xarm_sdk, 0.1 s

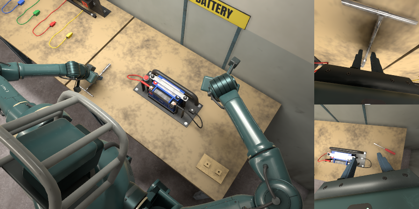R 537 -129 1089, 44 15 -89, 34 -94 1, 60. L 392 427 797, 44 1 -90, 0 100 1, 24. Base. Camera 115 -216 1861, 29 26 -92, 61 -79 -4
right.set_servo_cartesian([537.2, -129.3, 1089.1, 179.5, -27.5, 19.9])
right.set_gripper_position(465)
left.set_servo_cartesian([392.2, 427.1, 796.6, 179.2, 25.9, 179.9])
left.set_gripper_position(188)
base.move(0.0, 0.0, 0.0)

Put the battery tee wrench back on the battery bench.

left.set_servo_cartesian([392.0, 427.5, 808.1, 179.2, 26.0, 179.9])
base.move(0.2, 0.0, 0.0)
